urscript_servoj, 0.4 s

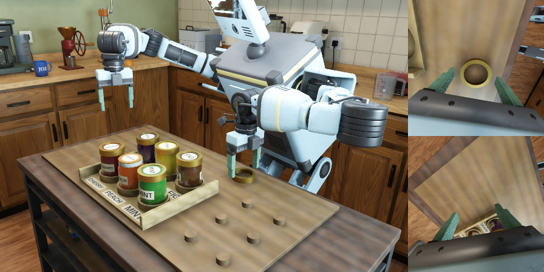R joints 146 29 -104 77 -69 94 147, 582 -190 182, 0 0 -100, -98 20 0, 83. L joints 130 55 -95 138 96 -88 -5, 353 206 45, -1 0 -100, -100 -4 1, 90. Torso joints 361. Base. Camera 1000 888 516, -55 -75 -37, -81 58 1
servoj([2.5457, 0.5148, -1.8085, 1.3519, -1.1957, 1.6477, 2.5728]) # right
rq_move(62) # right
servoj([2.2612, 0.9564, -1.6641, 2.4072, 1.6684, -1.5302, -0.0871]) # left
rq_move(46) # left
set_torso([0.361])
set_base([0.000, 0.000, 0.0000])

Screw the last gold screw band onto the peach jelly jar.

servoj([2.2193, 0.9562, -1.6884, 2.4110, 1.6077, -1.5079, -0.0830]) # left
set_base([0.000, 0.000, 0.0003])
